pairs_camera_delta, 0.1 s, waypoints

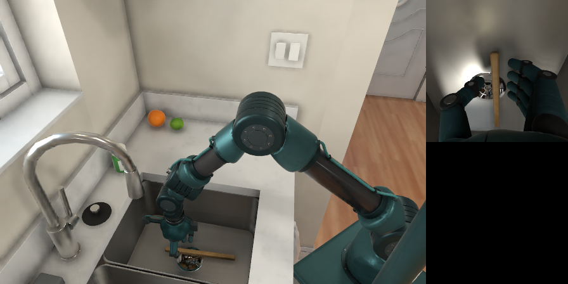R -115 345 1026, 1 78 63, 14 -62 77, 40, tips 0 -32 144, 35 26 146, 12 26 146, -12 26 146, -35 28 146. Camera 1643, -1 -78 -63

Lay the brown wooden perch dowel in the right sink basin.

position x=-1 y=-62 z=-50 rotation rx=+0.3 ry=-0.1 rz=-0.1 grip=+28 thumb thumb_x=+0 thumb_y=-15 thumb_z=+0 index index_x=+0 index_y=+16 index_z=+0 middle middle_x=+0 middle_y=+16 middle_z=+0 ring ring_x=+0 ring_y=+16 ring_z=+0 little little_x=+0 little_y=+13 little_z=+1
